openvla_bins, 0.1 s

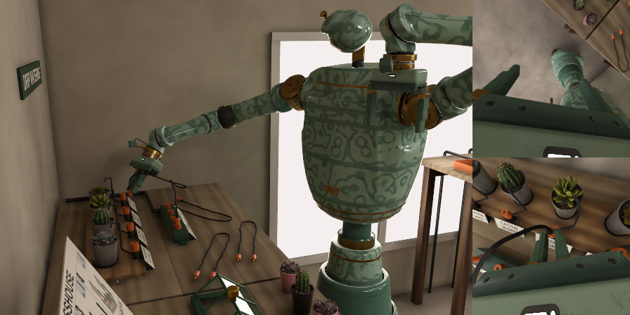R -357 109 1558, -43 86 -28, -76 -18 63, 13. L 354 -77 1014, 1 97 25, -64 -19 74, 110. Base. Camera 613, -1 -97 -25

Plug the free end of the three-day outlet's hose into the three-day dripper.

125 131 128 125 128 129 0 128 128 128 128 128 128 255 128 128 128
